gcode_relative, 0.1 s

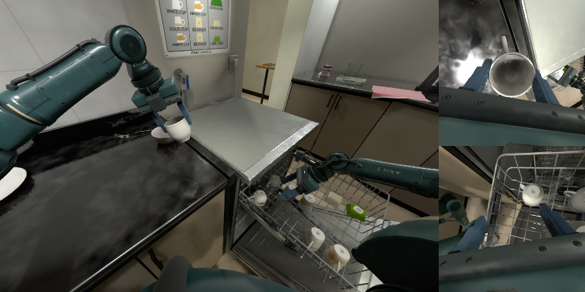R 407 -360 736, 27 56 -78, 76 -62 -19, 90. L 524 8 1013, 11 -31 -94, -11 -95 30, 66. Base. Head -14 37. Camera 114 -21 1225, 78 -19 -60, -24 -97 0

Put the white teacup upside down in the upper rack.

T1 G91 G1 X-8.5 Y2.0 Z21.3 A3.3 B-2.1 C1.5 S90.5
T2 G91 G1 X-7.3 Y-3.8 Z6.7 A-2.4 B1.7 C2.3 S60.2
